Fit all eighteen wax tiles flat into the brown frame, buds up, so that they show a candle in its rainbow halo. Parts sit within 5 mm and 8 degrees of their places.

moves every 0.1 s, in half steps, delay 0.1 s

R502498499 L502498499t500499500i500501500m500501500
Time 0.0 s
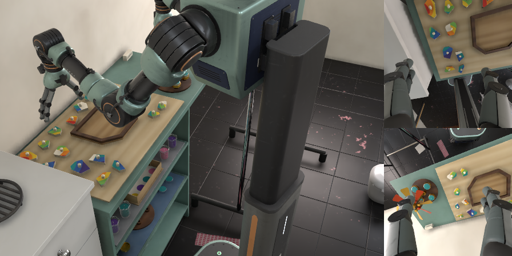C539 R477718641500600500438500422126t500425646i512574647m488574647e536686594 L399722544500600500562500578126t500575645i512426647m488426647e459687497

R509504492 L507502489501500502500t500491500i500509500m500509500
R520514483 L515508474504502502500t500488500i500512500m500512500
R544534461 L532522445507508503500t500489500i500511500m500511500
R572552437 L550532418508512505500t500491500i500511500m500511500
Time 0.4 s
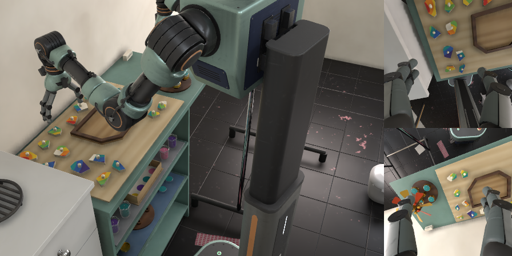C539 R481722638500600500438500422126t500425646i512574647m488574647e540690591 L401725540499600502564499577110t500564646i512437647m488437647e462691491

R592564420 L566542394506516506500t500493500i500511500m500511500
R599564416 L573542385503518505500t500494500i500511500m500511500
R599564416 L574544384498520501500t500494500i500511500m500511500
R595560418 L571542391493520497500t500494500i500511500m500511500
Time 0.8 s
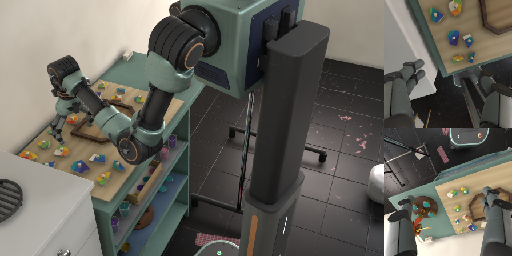C539 R500735622500600500438500422126t500425646i512574647m488574647e560701575 L416733517496600505573500569089t500556646i512450647m488450647e475700465

R594556419 L563538407492520495500t500493500i500511500m500511500
R595552418 L554528424494518494500t500492500i500511500m500511500
R597546417 L539516448495512496500t500491500i500512500m500512500
R599540416 L524508471496506498500t500491500i500512500m500512500
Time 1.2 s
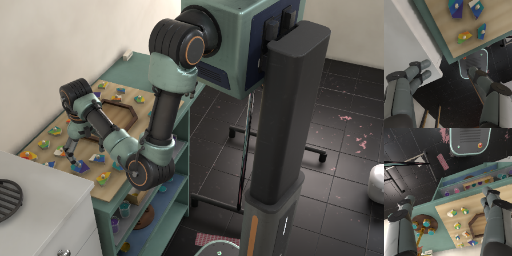C539 R519746605500600500438500422126t500425646i512574647m488574647e582702558 L427740501499600501581500559068t500548646i512462647m488462647e482698446

R586530426 L510502489t500491500i500512500m500512500
R571520440 Lt500491500i500513500m500513500
R547510462 L500498500t500489500i500513500m500513500
R527504479 Lt500488500i500506500m500506500
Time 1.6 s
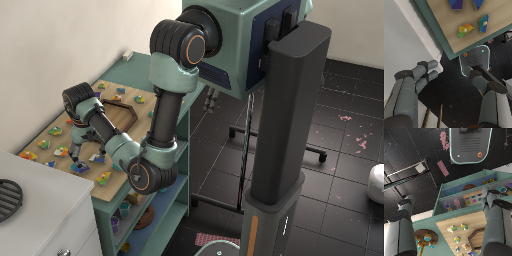C539 R534750592500600500438500422126t500425646i512574647m488574647e597697545 L428740500500600500581500559043t500537646i512477647m488477647e482698444

R511500491 Lt500487500i500506500m500506500
Lt500487500
Lt500496499i500505499m500505499
Lt500488495i500511496m500511496
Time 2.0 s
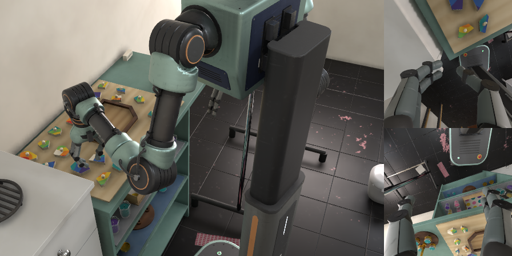C539 R535751591500600500438500422126t500425646i512574647m488574647e599696543 L428740500500600500581500559023t500523646i512482647m488482647e482698444

Lt500496499i500502499m500502499
Lt500490497i500505498m500505498
Lt500501502i500495502m500495502
R503498498 L504498500
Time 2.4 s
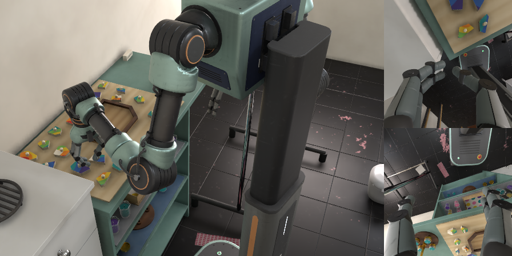C539 R535751591500600500438500422126t500425646i512574647m488574647e598696543 L428740500500600500581500559011t500515643i512487645m488487645e482698444

hold
hold
hold
L502498499i500499500m500499500 B500500499
B501500493
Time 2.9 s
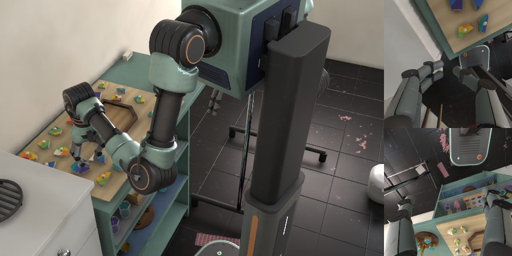C539 R536750591500600500438500422126t500425646i512574647m488574647e599696543 L428740500500600500581500559018t500518645i512483647m488483647e483698444

B503501483
B506502470
B509503458
B511504448
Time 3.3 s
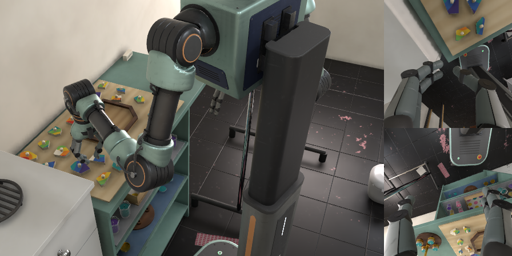C539 R540750592500600500433500425126t500425646i512574647m488574647e600696540 L427740507500600500584500554019t500518645i512483647m488483647e476698450

B512504439
B513504430
B514504425
B515505421
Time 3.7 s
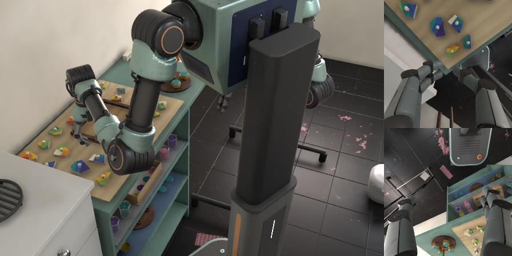C539 R550750595500600500421500439126t500425646i512574647m488574647e600696532 L424740531500600500593500538019t500518645i512483647m488483647e462698467

B516505417
B517505416
B517504418
B516504422
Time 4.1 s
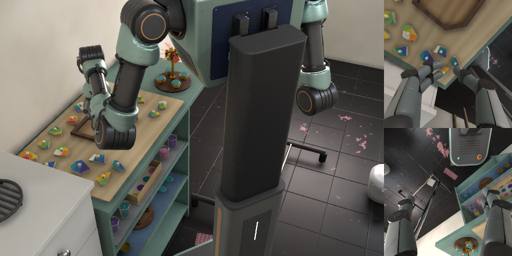C539 R565750594500600500409500459126t500425646i512574647m488574647e599696522 L428740563500600500599500515019t500518645i512483647m488483647e450698492

B514504426
B513504431
B511504441
B509503451
